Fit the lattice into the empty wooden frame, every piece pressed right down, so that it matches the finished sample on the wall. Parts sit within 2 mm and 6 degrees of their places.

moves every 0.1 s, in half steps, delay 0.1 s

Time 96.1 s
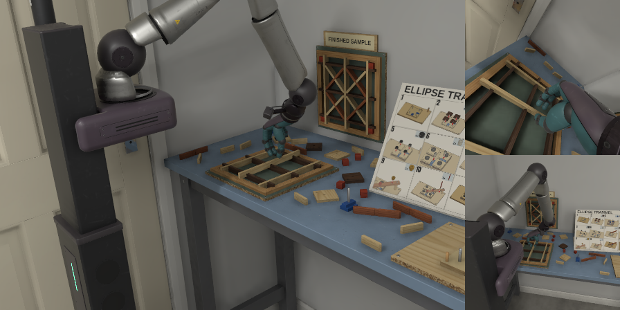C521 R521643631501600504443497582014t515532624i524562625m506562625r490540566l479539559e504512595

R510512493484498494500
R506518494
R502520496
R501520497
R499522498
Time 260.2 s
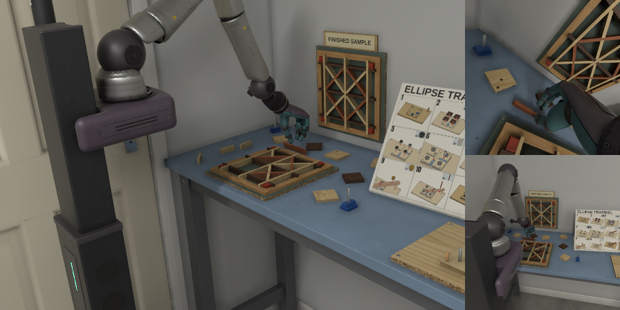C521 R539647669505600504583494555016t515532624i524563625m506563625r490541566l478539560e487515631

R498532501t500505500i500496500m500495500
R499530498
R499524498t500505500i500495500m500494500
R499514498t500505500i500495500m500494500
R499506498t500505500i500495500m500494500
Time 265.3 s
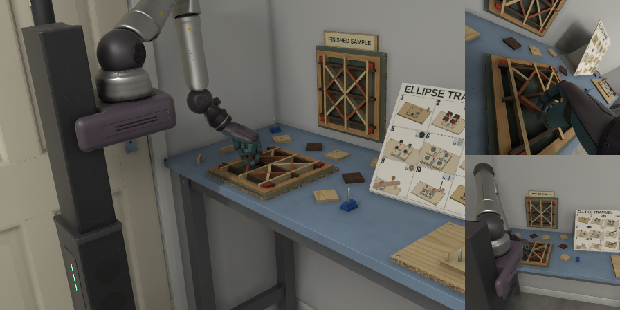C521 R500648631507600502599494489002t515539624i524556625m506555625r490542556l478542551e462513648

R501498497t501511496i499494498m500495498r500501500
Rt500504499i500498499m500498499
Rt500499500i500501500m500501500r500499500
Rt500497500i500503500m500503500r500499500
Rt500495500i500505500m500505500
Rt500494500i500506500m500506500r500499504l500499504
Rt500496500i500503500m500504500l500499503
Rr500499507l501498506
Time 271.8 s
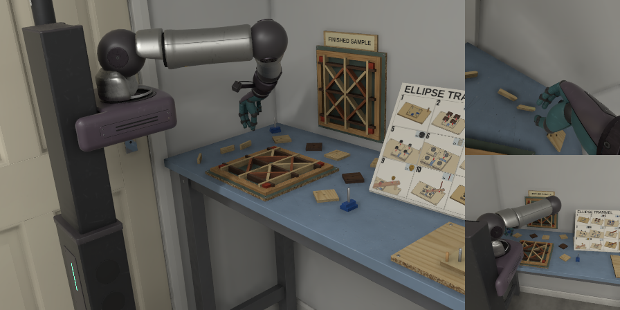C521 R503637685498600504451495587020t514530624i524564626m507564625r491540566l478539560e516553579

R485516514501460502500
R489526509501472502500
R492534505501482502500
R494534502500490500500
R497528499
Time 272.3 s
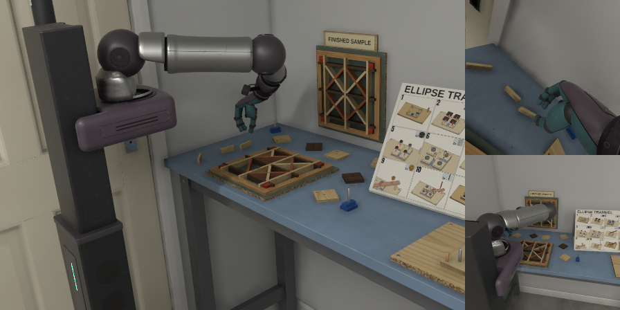C521 R501641688496600505430494571020t514530624i524564626m507564625r491540566l478539560e515562586

R499516498
hold
hold
hold
R494508502
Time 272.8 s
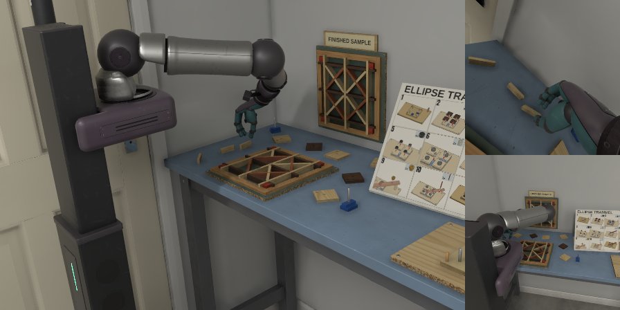C521 R501645688496600504428494570020t514530624i524564626m507564625r491540566l478539560e514565587

R492518505e496522508
R492530505e494528509
R497534502t501505500i500494500m500495500
R499530498
R498524497t500505500i499494500m500494500
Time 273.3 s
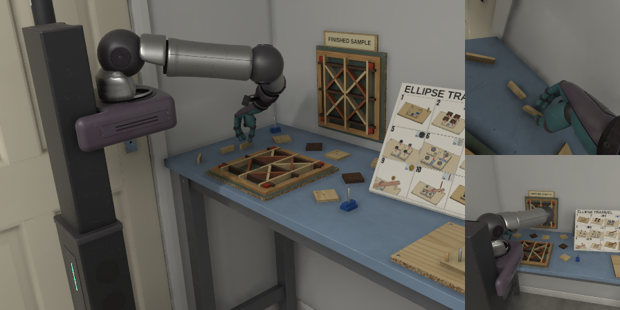C521 R500650689496600504428494570015t515532624i524562626m507562626r491540566l478539560e514568589

R499514498t500505500i499494500m500494500
Rt500504500i500494500m500494500
R499502498t500505500i500494500m500494500
Rt500504499i500497499m499498499
Rt501510496i499496497m499496497r499500498l501500498
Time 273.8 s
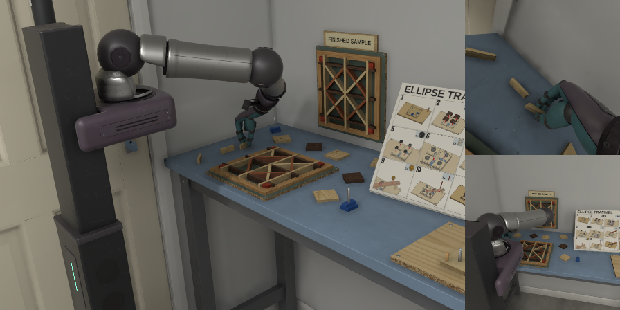C521 R500653689496600504428494570005t515535625i524555627m507555627r491540566l478539560e513570589

Rt502516494i498493497m499494496r500500497
Rt502517494i498493497m500493496l501500497
R499496498i498492497r500500497
R501480497m499492496r500500497l500500498
R499462496l500500498
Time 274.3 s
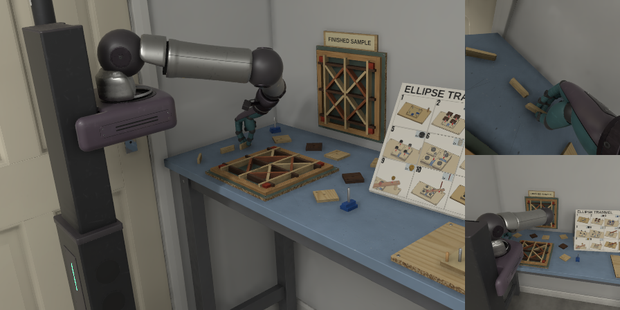C521 R500653689496600504428494570003t515537624i524555626m507555625r490540562l479540557e513570589

R500438486500506500500i498492497r500500497l500500498
R499426472500512500500
R496430447500524500500r500501497l500501498
R494446425501534502500e508438404
R492466407501542502500e501444389
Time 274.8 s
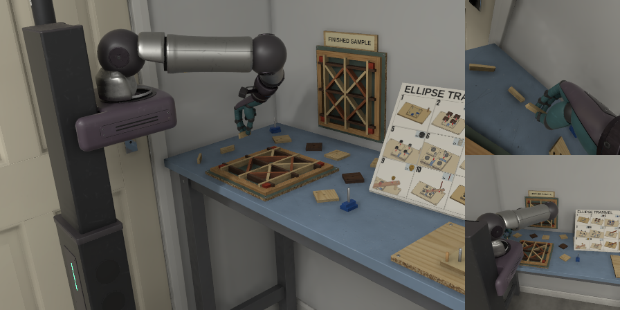C521 R500641684497600505435494575003t515537624i524555626m506555625r491541558l479540554e515561583

R490482401501544502500m500493497r499501498l500501498
R488492402500546500500
R488498402500546500500
R487500403500546500500r500502499
R488500402500546500500
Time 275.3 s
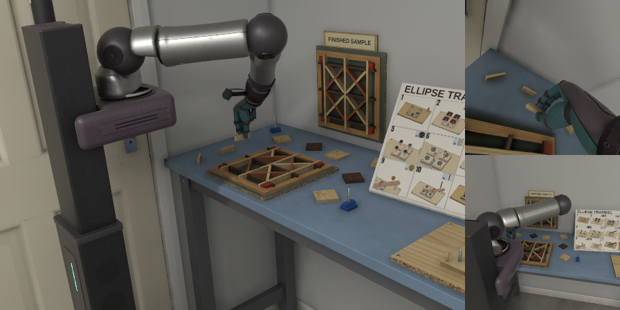C521 R498638664498600506462494592003t515537624i524555626m506555625r490542556l478541551e514547561

R490500404500544500500
R490500404498544501500e465366516
R488500405499544503500e462366544
R489502407500546500500e462382559
R492506415500542500500e470414553
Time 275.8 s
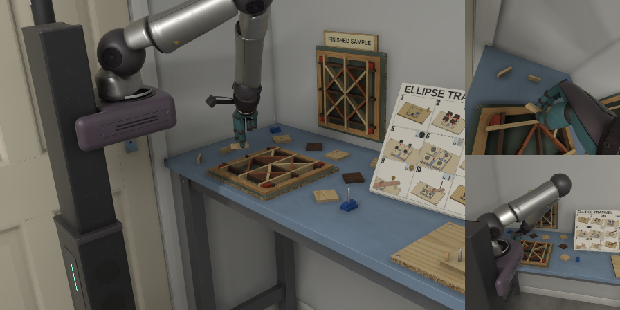C521 R496638644499600506494494600003t515537624i524555626m506555625r490543556l478541551e508522559

R495512424500538500500e482452538
R497522445499526498500e497486528
R497530463499518498500e507510522
R497532481e514520517
R496526491e512520514
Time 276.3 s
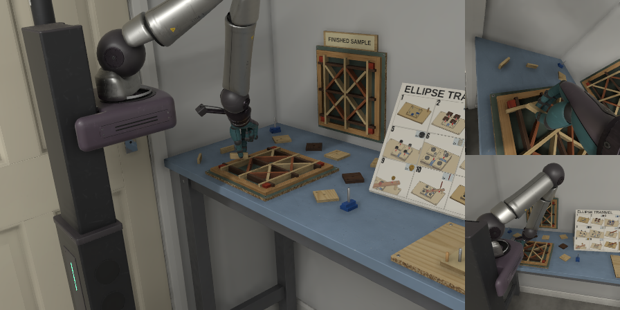C521 R495642632501600506516494599003t515537624i524555626m506555625r490543556l478541551e505511567

R498514497e508512509
Re503506505
hold
hold
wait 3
R498498501
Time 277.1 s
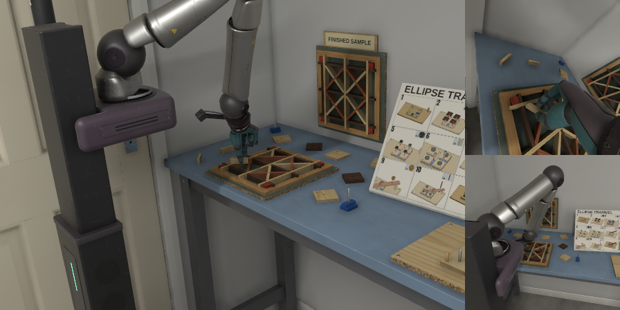C521 R495645631501600506516494599003t515537624i524555626m506555625r490543556l478541551e506514568

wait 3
R494502502501500490500
R492504503498500479500
R492508503497500481500
R496510501
R497508499
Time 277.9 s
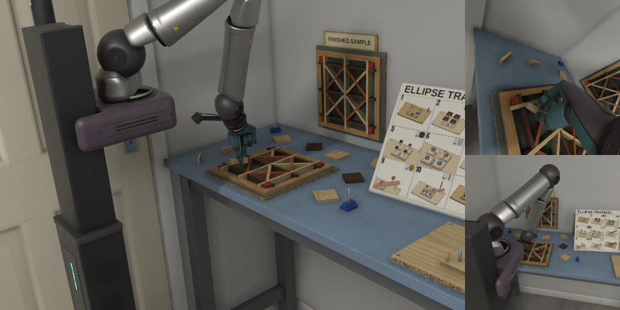C521 R494645632509599505516493599003t515537624i524555626m506555625r490543556l478541551e507513576

R493506497
R494504499503500508500
R497506499504500517500
R502506499504500524500
R503508498503500522500
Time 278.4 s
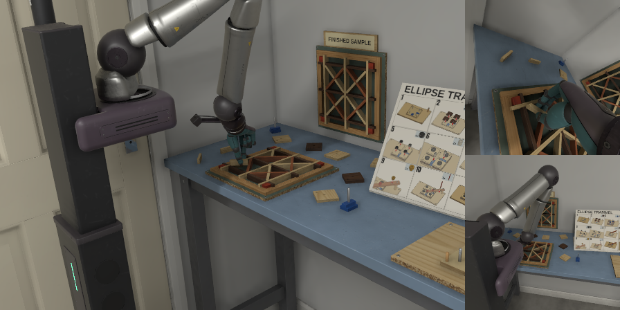C521 R494647632507600506516493598003t514537624i524554625m506556626r490543556l478541551e507515576

R502506496503500515500
Rt504516494i498492497m499492496
R499500498
hold
hold
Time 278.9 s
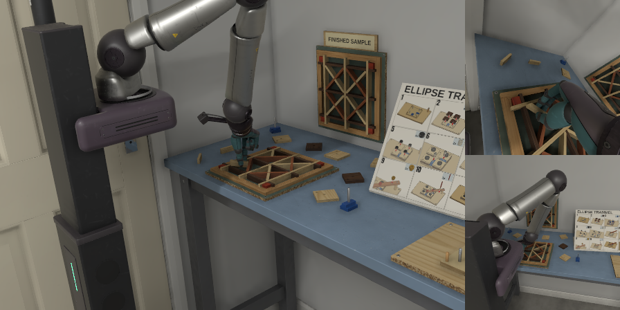C521 R494648632497600507517493598003t514537624i523555625m506556626r490543556l478541551e508519565

R497496499
R497490499
hold
hold
hold
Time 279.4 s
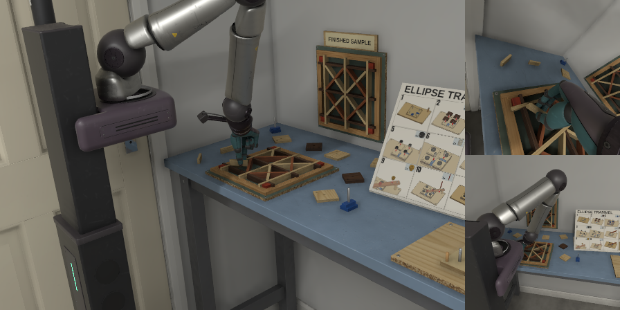C521 R494647632497600507517493598003t514537624i523555626m506555625r490543556l478541551e508518565

hold
R497494499500502493500
R497490499499502484500
R496490501498502482500
R497492499496502483500
R499494498498502489500
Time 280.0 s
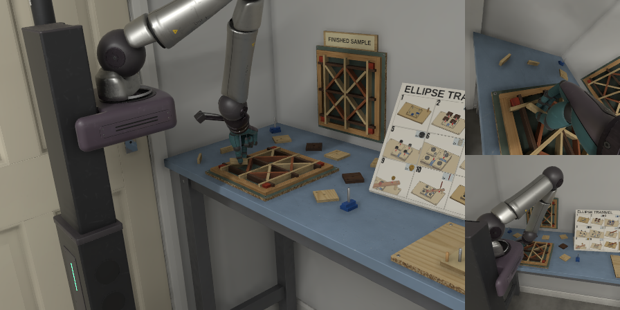C521 R494645632503600507517493598003t515537624i523555626m506555625r490543556l478541551e507515571

R498496497
hold
hold
hold
R497502499498498489500
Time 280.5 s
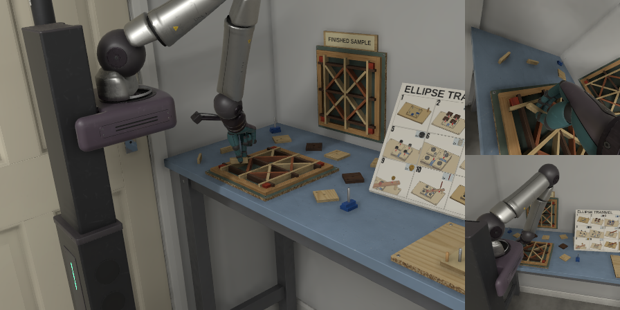C521 R494645632507600506518493598003t515537624i523555626m506555625r490543556l478541551e506513576

R496504498497496481500
R496508498497496481500
R496510498498498487500
R496508498
R493506500500500500500
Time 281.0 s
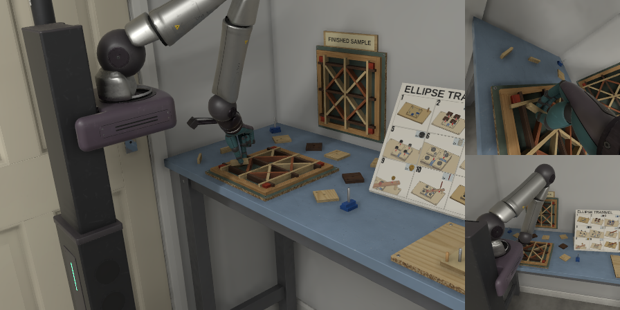C521 R494646632517598505515493599003t515537624i523555626m506555625r490543556l478541551e507514582

R494504499501500509500
R500504500502500518500
R503504498503500522500
R505504497504500521500
R503504498503500515500
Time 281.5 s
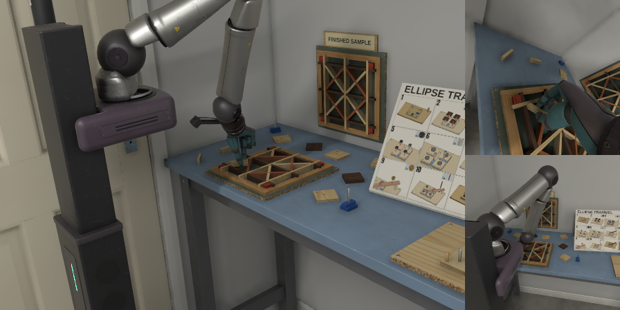C521 R494647632508599506516493598003t514537624i523555626m506555625r490543556l478541551e507515578

hold
R500502500
hold
hold
R499500498
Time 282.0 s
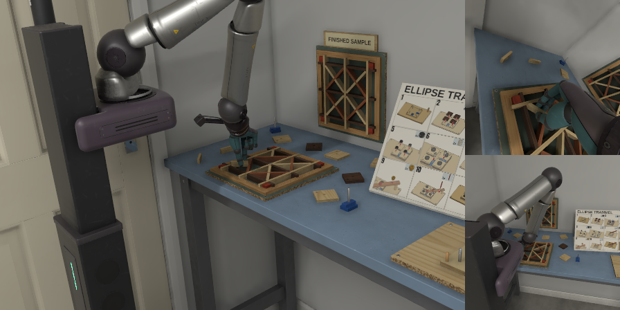C521 R494648632503600507516493598003t514537624i523555626m506555625r490543556l478541551e508516572

R499498498t503512496i499493497m500494497
Rt501504499i500498499m500498499
Rt500499500i500501500m500501500
Rt500497500i500503500m500503500
Rt500495500i500505500m500505500
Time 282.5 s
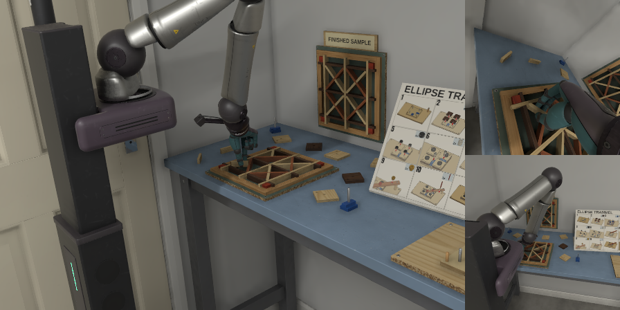C521 R494648631503600507516493598006t514535624i524556626m506556626r490543556l478541551e508516572

Ri499504500
Rt500498500i500504500m500503500r500498502l500499502
Rr500499504l501497503
Rm500501500r500498507l501498505
Rr500499506l500499503
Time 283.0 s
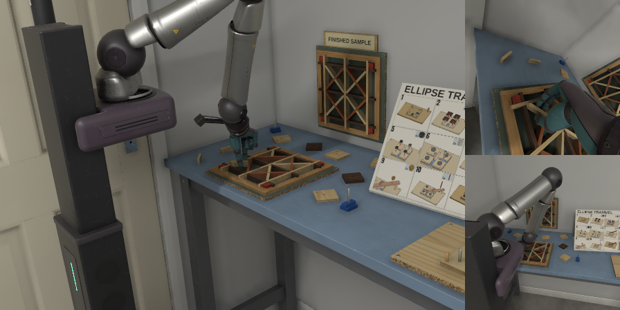C521 R494648631503600507516493598015t514532624i524561625m506561625r490542558l479539554e508516572

Rr500499503l500500502
Rr500500502l500500502
R497496499r500500502
R497484499
R499472498497500499500r500500502l501500502
R503468491488500503500
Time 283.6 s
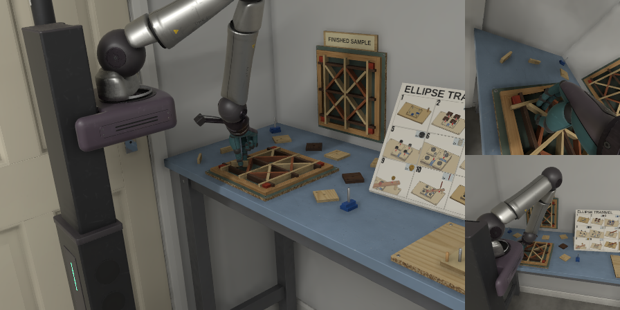C521 R494647632503600507516493598015t514532624i524562625m506562625r490541564l478539558e508516572

R507474481477500505500
R506490480476500506500
R505504485480500506500
R502514492
R501520494
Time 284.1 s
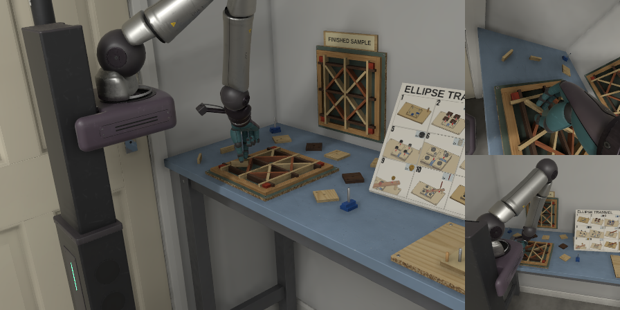C521 R495643628500600495516505599015t514532624i524562625m506562625r490541566l479539559e503507576

R499522496
R499524496
R501528497
R501532494i500503501m500504502
Ri501504501m501505503
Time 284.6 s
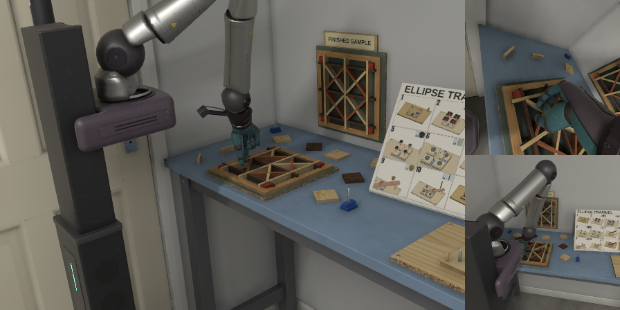C521 R495646629500600493516507599012t514532624i523559624m506559623r490541566l479539559e505509578

Ri501504502
Ri501505502m501504502
Ri501506502
Ri501506502m500504502
Ri501506502
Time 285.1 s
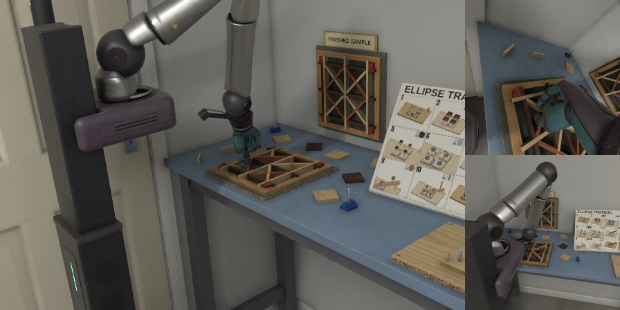C521 R496648628500600494516506598014t514532624i523560624m506561625r490541566l479539559e506511578

R497506495i501507502
R497488495i501507503m500504503
R493468500497494502500t501498500i501510502m500507502
R488448510498486501500i501509501m500506501
R477442520502474499500i500500499m500501499
R469454525503462501500t500499500i499496499m500497499
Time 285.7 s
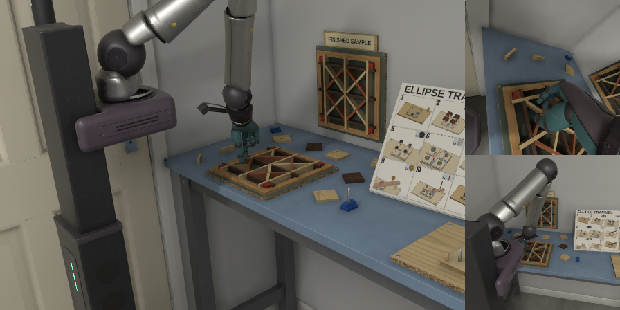C521 R495642629499600492512508599024t515530624i524570627m506568627r490541566l479539559e503507576

R464474529504456499500m500497499
R463488531504452499500m500498499
R462496532504452499500
R462498532506450501500i500499500
R462498532504452502500
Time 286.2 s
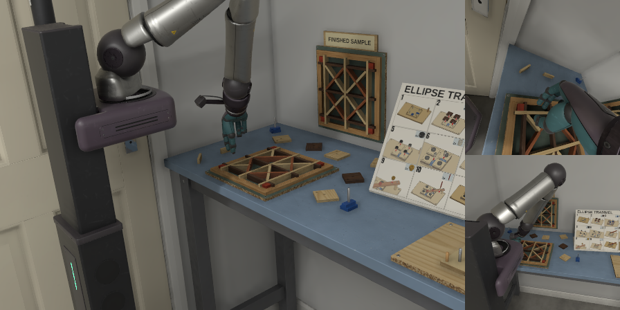C521 R487638636501600495480505598020t515529624i523565626m506564625r490541566l479539559e504511564

R464496533506452501500
R464498533504452502500
R462498532504452502500
R460500534504450502500
R460500534504450502500
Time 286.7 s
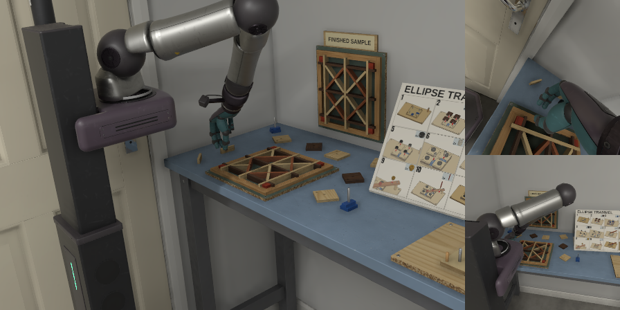C521 R480638643501600498447502585020t515529624i523564626m506564625r490541566l479539559e509531552

R460500534504450502500
R462500532502452503500
R460498534503452505500
R462498532503452505500
R462498532502452503500
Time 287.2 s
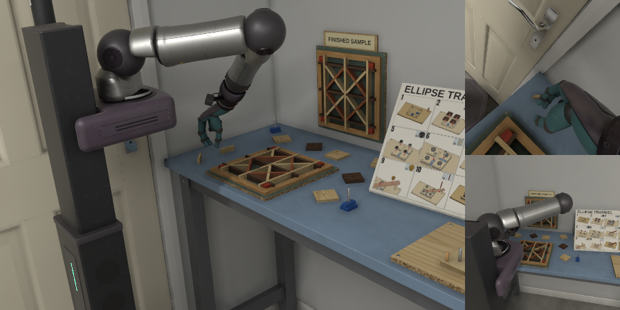C521 R472638650499600501421499561020t515529624i523564626m506564625r490541566l479539559e513544559

R462500532502450503500
R462502532502450503500
R461504535501450504500e506544575
R463506531501454504500e502542573
R467512529501458504500e500536572
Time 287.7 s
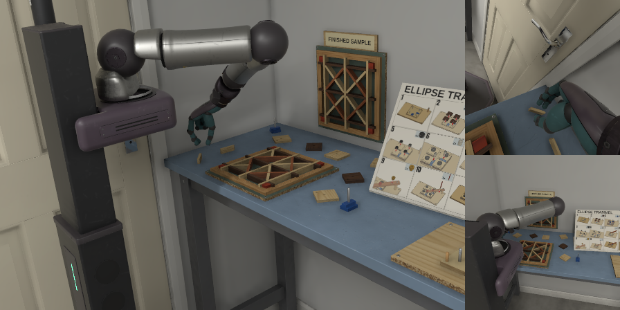C521 R464638657496600501405496529020t515529624i523564626m506564625r490541566l479539559e516552572

R473524520501468502500e498530559
R480536513501478502500
R487538506500488500500
R494532502
R497522499500498500500
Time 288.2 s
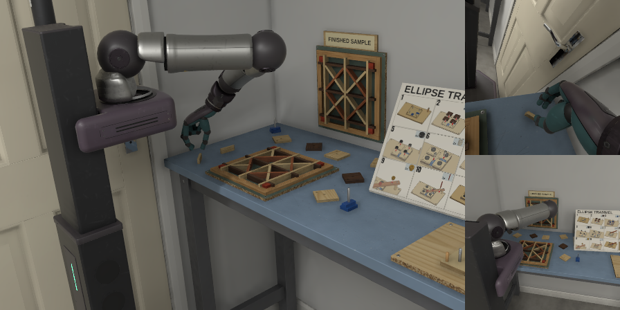C521 R460644661494600500401494511020t515529624i523564626m506564625r490541566l479539559e515559584

hold
hold
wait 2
R502506503
R503514508500502500500
R503526508
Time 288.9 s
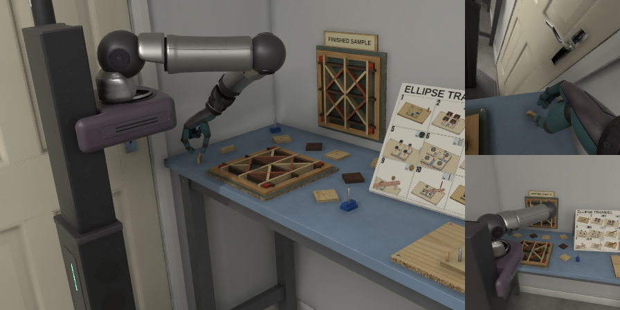C521 R460646661494600500401494510020t515529624i523564626m506564625r490541566l479539559e515561585

R502532503t500505500i500494500m500495500
R500530500
R499524498i500494500m500495500
R499514498t500504500i500494500m500495500
Rt500504500i500494500m500495500
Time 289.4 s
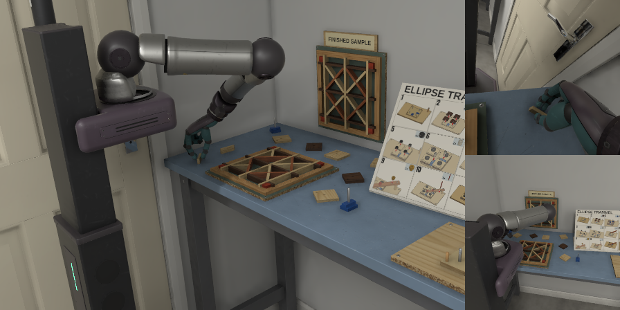C521 R460652663494600500401494511010t515534624i524559626m506560625r490541566l479539559e515564587

R499502498t500504500i500493499m500495500
Rt500501500i500497499m500499500
Rt500507497i499496498m500497498
Rt501514495i498494497m499495497r500500497l500500498
Rt502518494i498492497m499493497
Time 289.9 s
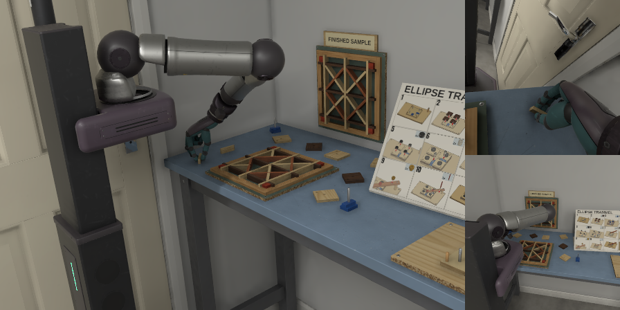C521 R460653663494600500401494511005t515535625i524554626m507556626r490541566l479539559e514565587

R499496498t502516494r500500497l501500497
R499480498m500493497r500500497l501501497
R501460497500502500500i498491497m500493496e503484486
R507436493500508500500t502515495r500500497l500500498
R517422486500514500500r500500497l500500498
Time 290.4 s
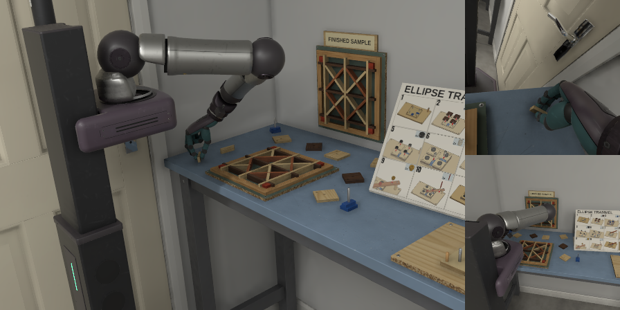C521 R460651663494600500401494511003t515537624i524554626m507556625r490541561l479540555e515564587

R528430477500526500500
R538448470500538500500r500501497l500501498
R545470466500546500500
R547486462500550500500
R547494462500550500500r499501499l500501499
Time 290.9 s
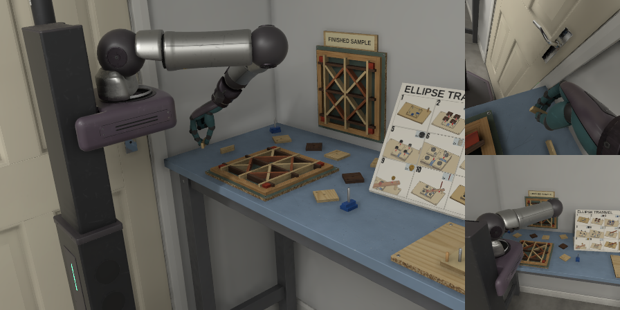C521 R466638659494600502405494530003t515536624i524554626m507555625r491541557l479540552e516554574

R547498462500550500500e487484415
R546498465502548499500
R547500462502548499500
R545500463502548499500
R545498463500550500500
